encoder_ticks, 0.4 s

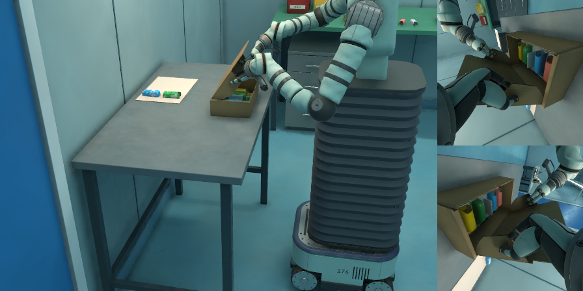R joints 32 52 -47 114 43 -38 -30, 494 -124 144, 79 0 -61, 0 100 0, 0, tips 12 22 104, 17 33 102, 4 32 102. L joints 19 28 -26 114 52 -58 -53, 493 100 147, 80 0 -60, -1 100 -1, 0, tips 13 -34 103, 18 -44 103, 3 -45 104. Torso joints 316. Base. Camera 121 1932 876, 20 -86 -47, -98 -22 -2
2416,2635,1508,3347,2541,1614,1704,0,12,22,104,17,33,102,4,32,102,2259,2371,1757,3340,2643,1393,1448,0,13,-34,103,18,-44,103,3,-45,104,316,0,0,2048

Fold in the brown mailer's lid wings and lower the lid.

2290,2589,1551,3347,2344,1713,1650,0,16,40,99,15,24,97,5,31,101,2177,2358,1735,3336,2528,1556,1328,0,15,-48,97,17,-35,99,3,-43,103,316,0,0,2048
